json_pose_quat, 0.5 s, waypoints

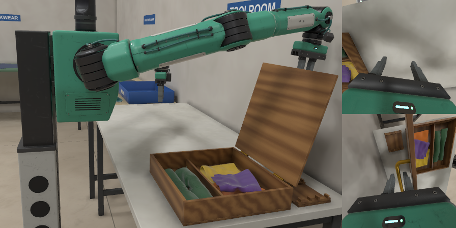R 774 -272 1239, -13 0 -99, -99 -2 13, 24. L 394 199 1084, 1 0 -100, 33 95 0, 70. Base. Camera -6 -1226 1378, 29 92 -24, 96 -29 4
{"right": {"position": [0.774, -0.272, 1.239], "rotation": [0.046, 0.711, -0.700, -0.046], "gripper": 0.024}, "left": {"position": [0.394, 0.199, 1.084], "rotation": [0.004, 0.165, 0.986, 0.000], "gripper": 0.070}, "base": [0.000, 0.000, 0.000]}

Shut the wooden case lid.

{"right": {"position": [0.774, -0.271, 1.239], "gripper": 0.012}}
